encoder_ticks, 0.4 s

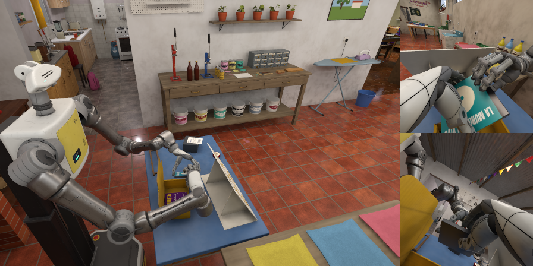R joints 35 13 -5 73 109 -87 -67, 612 -8 1004, -21 80 -55, 2 57 82, 28, tips 15 29 134, 25 72 135, 6 74 135, -12 75 131. L joints 20 18 -27 114 28 -68 55, 612 36 975, -3 -65 -76, -100 3 2, 104, tips 8 18 129, 25 -119 131, 7 -119 132, -11 -120 127. Torso joints 834. Base. Camera 570 -867 1821, 11 83 -54, 99 -13 0
2446,2194,1988,2875,3291,1061,1282,28,15,29,134,25,72,135,6,74,135,-12,75,131,2271,2247,1740,3341,2372,1279,2679,104,8,18,129,25,-119,131,7,-119,132,-11,-120,127,834,0,0,2048

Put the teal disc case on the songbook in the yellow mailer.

2446,2194,1988,2874,3291,1061,1282,15,16,35,134,25,64,135,6,68,135,-12,69,131,2271,2247,1740,3341,2372,1279,2679,104,7,11,131,25,-112,133,6,-116,132,-11,-120,127,834,0,0,2048
